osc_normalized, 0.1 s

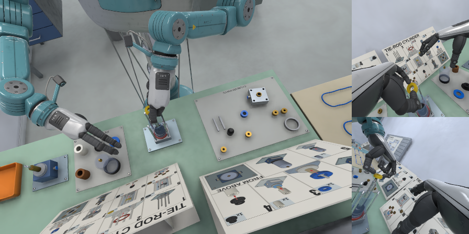R 524 -1 203, 4 47 -88, 44 78 44, 96, tips 15 -12 123, 21 106 124, 4 106 125. L 430 103 201, 11 -37 -92, -96 -29 0, 13, tips 18 -27 107, 18 -65 108, 7 -45 62. Base. Camera 658 256 669, -42 -15 -90, -14 99 -10

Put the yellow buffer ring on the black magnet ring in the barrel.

[0.000, 0.000, 0.000, 0.000, 0.000, 0.000, -1.00, 0.000, 0.000, 0.000, 0.000, 0.000, 0.000, 0.000, 0.000, 0.000, -0.001, 0.001, -0.024, 0.004, 0.000, -0.019, 1.00, 0.000, 0.000, 0.000, 0.000, 0.000, 0.000, 0.000, 0.000, 0.000, 0.000, 0.000, 0.000]
